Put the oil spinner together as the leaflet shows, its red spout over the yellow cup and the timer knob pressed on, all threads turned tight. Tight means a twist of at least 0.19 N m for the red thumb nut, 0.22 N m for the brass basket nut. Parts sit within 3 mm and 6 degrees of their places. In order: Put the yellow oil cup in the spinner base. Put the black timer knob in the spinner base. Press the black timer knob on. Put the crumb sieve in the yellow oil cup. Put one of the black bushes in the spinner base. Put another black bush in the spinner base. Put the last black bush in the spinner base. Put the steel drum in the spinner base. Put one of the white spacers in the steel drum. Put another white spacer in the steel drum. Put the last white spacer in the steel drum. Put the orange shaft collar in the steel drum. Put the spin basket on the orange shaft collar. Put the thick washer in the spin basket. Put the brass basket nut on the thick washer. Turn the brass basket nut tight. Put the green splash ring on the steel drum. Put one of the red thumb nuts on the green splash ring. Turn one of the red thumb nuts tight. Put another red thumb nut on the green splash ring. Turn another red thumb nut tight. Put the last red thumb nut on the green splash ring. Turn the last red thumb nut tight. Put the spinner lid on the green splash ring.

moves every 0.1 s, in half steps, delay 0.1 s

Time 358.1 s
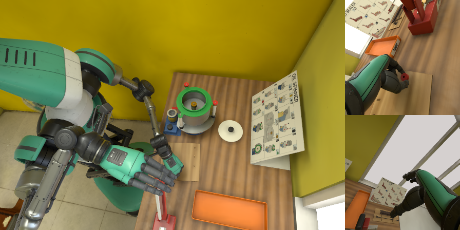C560 R479640289547586481580449467096t515488623i521606624m504606625r487607622l472604602e392651244 L480772323501600500444501583009t515471624i515438625m507456567r490460559l479461554e444736425

Lm500500497l500499498
Lm500500497r499499499
hold
hold
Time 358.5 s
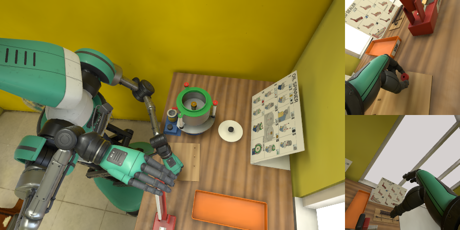C560 R479640289547586481580449467096t515488623i521606624m504606625r487607622l472604602e392651244 L480772323500600500444501583009t515471624i515438625m507456563r490458557l478459552e444735425

Lm500499500r500499499l500499499
L501500502
hold
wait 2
L500486508500498500500
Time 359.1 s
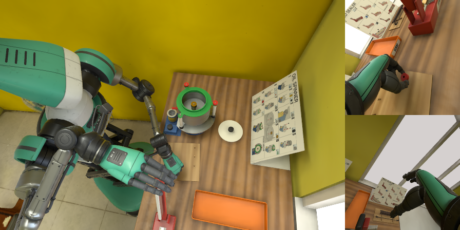C560 R479640289547586481580449467096t515488623i521606624m504606625r487607622l472604602e392651244 L481772323500600500444501583009t515471624i515438625m507455563r490457556l478458551e444735426

L504470517500496500500
L508448535500492500500
L512430551500488500500
L516420566500484500500
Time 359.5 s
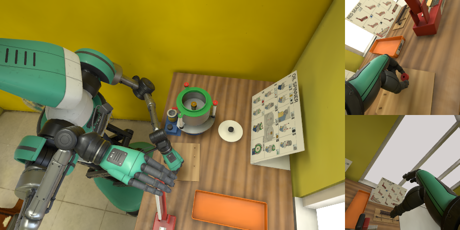C560 R479640288547586481580449467096t515488623i521606624m504606625r487607622l472604602e392651244 L481765328501600499441501581009t515471624i515438625m507455563r490457556l478458551e444735428

L519418573500484500500
L520420575502484500500
L519420577501484502500
L519422579501484502500e512470549
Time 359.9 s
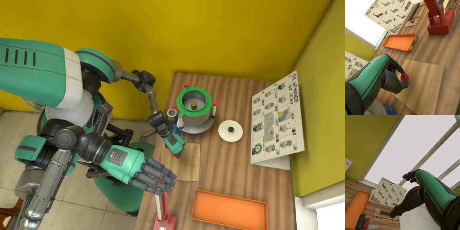C560 R479640289547586481580449467096t515488623i521606624m504606625r487607622l472604602e392651244 L485749343501600499432501573009t515471624i515438625m507455563r490457556l478458551e446731438

L520422582502484500500e512466551
L520424582502484500500
L520426582500484500500
L520428584500484502500
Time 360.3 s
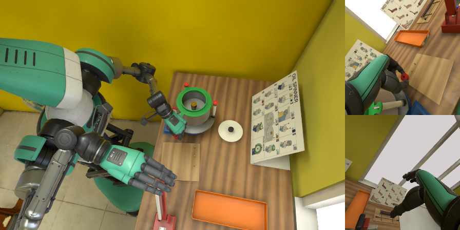C560 R479640289547586481580449467096t515488623i521606624m504606625r487607622l472604602e392651244 L488733359500600499424501566009t515471624i515438625m507455563r490457556l478458551e447725448

L522430584501482502500
L521444580502484500500t500487496r500499500
L519460573502486500500
L513482553
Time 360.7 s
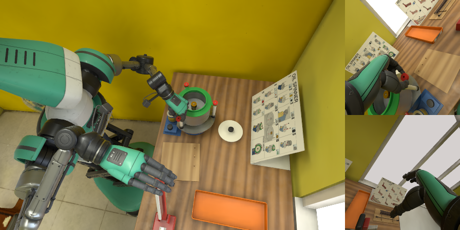C560 R479640289547586481580449467096t515488623i521606624m504606625r487607622l472604602e392651244 L492721375501600499418501557009t515471624i515438625m507455563r490457556l478458551e447719457

L507496531502496500500
L503502511500498500500
L501502502500498500500
hold
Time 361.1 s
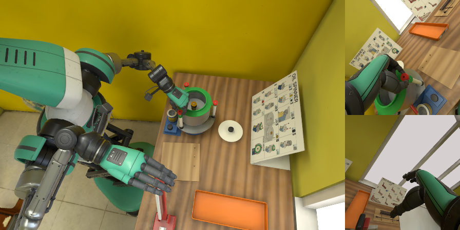C560 R479640289547586481580449467096t515488623i521606624m504606625r487607622l472604602e392651244 L493720381500600499416501554009t515471624i515438625m507455563r490457556l478458551e444717462

L500500500
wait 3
L500502500
L500506500
L500510500
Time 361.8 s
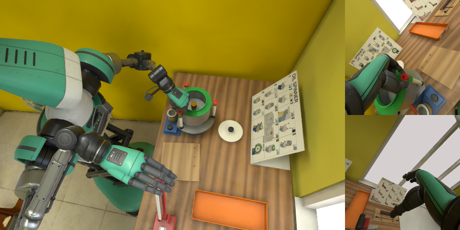C560 R479640289547586481580449467096t515488623i521606624m504606625r487607622l472604602e392651244 L493720381500600499416501554009t515471624i515438625m507455563r490457556l478458551e444717462

L500510500
L500510500
L500510500
L500512500
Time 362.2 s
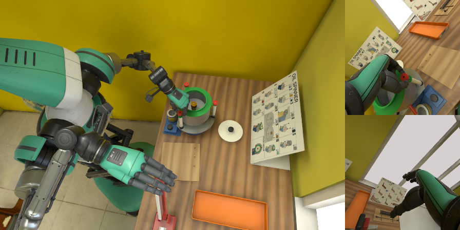C560 R479640289547586481580449467096t515488623i521606624m504606625r487607622l472604602e392651244 L493722381500600499416501554009t515471624i515438625m507455563r490457556l478458551e443717462

L500510500
L500510500
L500508500
hold
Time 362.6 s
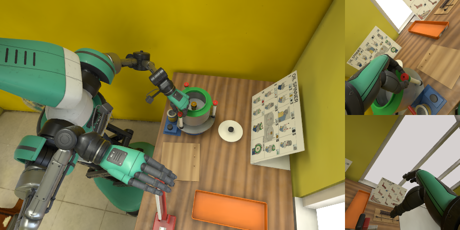C560 R479640289547586481580449467096t515488623i521606624m504606625r487607622l472604602e392651244 L493725381500600499416500554009t515471624i515438625m507455563r490457556l478458551e442718463

hold
L500500500500516500500
L500500500500532500500
L500500500500540500500
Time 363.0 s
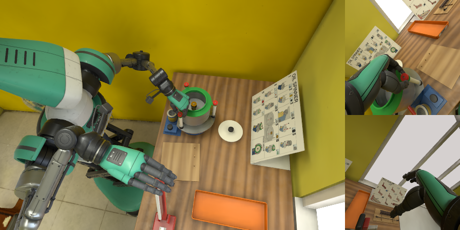C560 R479640289547586481580449467096t515488623i521606624m504606625r487607622l472604602e392651244 L493725381500600499418501557010t515471624i515438625m507455563r490457556l478458551e441718464

L500500500500540500500
L500500500500540500500
L500500500500536500500
L500500500498524501500
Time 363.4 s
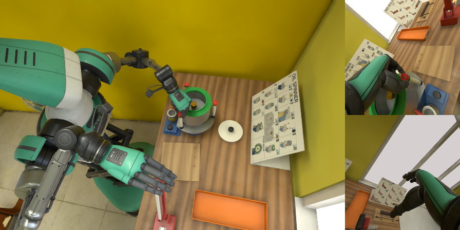C560 R479640289547586481580449467096t515488623i521606624m504606625r487607622l472604602e392651244 L493725381500600499436501577010t515471624i515438625m507455563r490457556l478458551e441716466

hold
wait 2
Lt500493498i501507498
Lt500499500i500501500
Lt500501500i500499500
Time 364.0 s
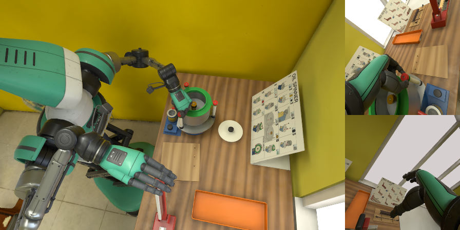C560 R479640289547586481580449467096t515488623i521606624m504606625r487607622l472604602e392651244 L493725381500600498445501583011t515472624i515437626m507455563r490457556l478458551e441716466

Lt500502500i500498500
Lt500502500i500498500
Lt500503500i500498500
Lt500502500i500497500m500500501r500501501l500500501
Lt499500500i500497500m500502504r500502503l500501504
Lt500499500m500500506r500501503l501503504
Lm499500506r500502506l500501504
L507500506502500499500m499500506r500501505l500500502
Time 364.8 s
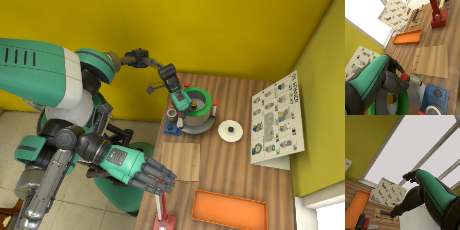C560 R479640289547586481580449467096t515488623i521606624m504606625r487607622l472604602e392651244 L493725381500600498445501583016t515475624i515432626m507456566r490458558l478459553e441716466

L521498516m500501504r500500504l500500502
L518498525m500501503r500500502
L503498530m500500502r500500502l501500502
L481500518t500501500
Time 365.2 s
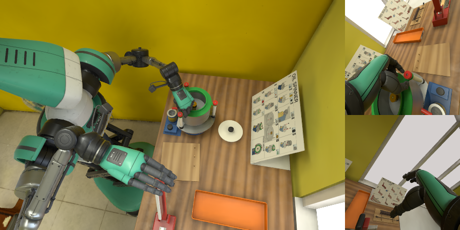C560 R479640288547586481580449467096t515488623i521606624m504606625r487607622l472604602e392651244 L496725384500600499445501583015t515474624i515431626m506457573r490459564l478460557e441715467

L471498493r500500502l500500502
L462500478
L450500477i501504499
L464500472i502508499l501501501
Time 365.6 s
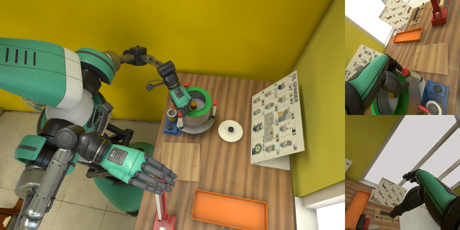C560 R479640289547586481580449467096t515488623i521606624m504606625r487607622l472604602e392651244 L492725384501600499444501583019t515475624i514425626m506457574r490459566l478460559e438715469

L501500457i502510498
L531500460
L541500492i499500500
L543500517i499498501
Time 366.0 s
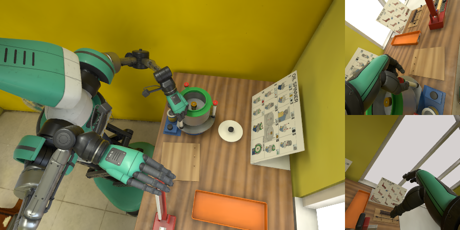C560 R478640289547586480579449467096t515488623i521606624m504606625r487607622l472604602e392651244 L490725377500600500445501583015t515475624i516434625m506457574r490460567l479461560e443717463

L546498520t498499500
L532500527t493495500
L501502546t493490499
L471502540
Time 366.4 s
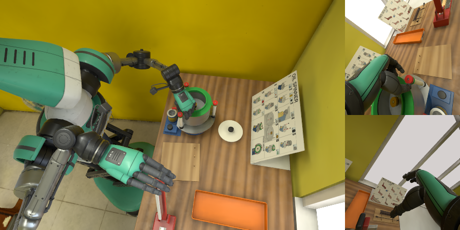C560 R478640289547586481579449467096t515488623i521606624m504606625r487607622l472604602e392651244 L497725381500600499445501583021t516480625i515431626m506457574r490460567l479461560e443716464

L459498508t500499500
L455498482t501501500
L450500479
L466500473i502508499
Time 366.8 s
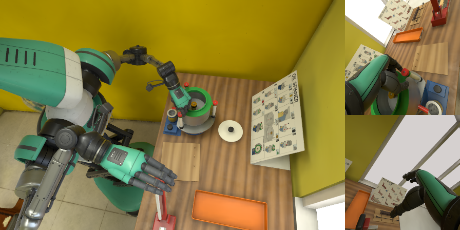C560 R479640289547586481580449467096t515488623i521606624m504606625r487607622l472604602e392651244 L492725384501600499444501583018t514474624i514425626m506457574r490460567l479461560e438714469

L503500457i502510498
L533498461
L541500492i499500500
L543500517
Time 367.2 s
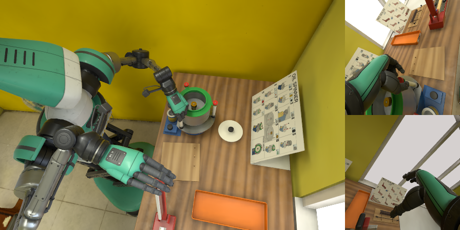C560 R478640289547586481579449467096t515488623i521606624m504606625r487607622l472604602e392651244 L490725377500600499445501583014t515475624i516434625m506457574r490460567l479461560e443716464

L546500520
L532500527t493495499
L501502546t493491499
L469502540t497494499
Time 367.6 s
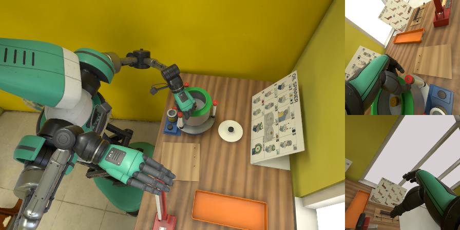C560 R478640289547586481579449467096t515488623i521606624m504606625r487607622l472604602e392651244 L497725381500600499445501583020t516479625i515432625m506457574r490460567l479461560e443715464

L459498508t500499500
L455498482t502501500
L450498479
L466500473i502508499
